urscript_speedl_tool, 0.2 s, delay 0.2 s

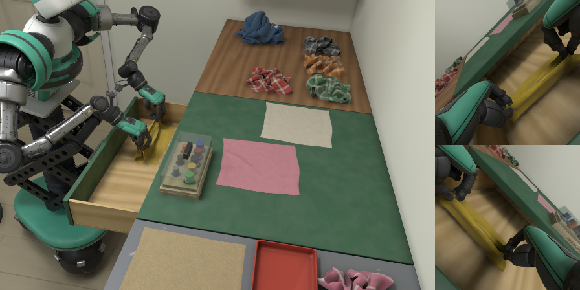R -247 879 1137, 9 100 -1, 100 -8 4, 0, tips 11 46 124, 25 48 125, 5 62 125, -10 43 56, -22 42 51. L -209 879 1323, 9 100 -2, -93 9 37, 0, tips 15 -42 122, 23 -53 126, 4 -50 123, -10 -43 56, -22 -42 51. Base. Camera 1643, 3 60 80, 100 -5 0

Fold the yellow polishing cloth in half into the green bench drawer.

speedl(in_tool([0.004, -0.021, 0.035, 0.10, 0.04, 0.01]), a=5) # right
rq_move(255) # right
set_thumb([0.000, 0.000, 0.000]) # right
set_index([0.000, 0.000, 0.000]) # right
set_middle([0.000, 0.000, 0.000]) # right
set_ring([0.000, 0.000, 0.000]) # right
set_little([0.000, 0.000, 0.000]) # right
speedl(in_tool([0.004, 0.021, 0.030, -0.11, 0.02, 0.00]), a=5) # left
rq_move(255) # left
set_thumb([0.000, 0.000, 0.000]) # left
set_index([0.000, 0.000, 0.000]) # left
set_middle([0.000, 0.000, 0.000]) # left
set_ring([0.000, 0.000, 0.000]) # left
set_little([0.000, 0.000, 0.000]) # left
set_base([0.000, 0.000, 0.00])
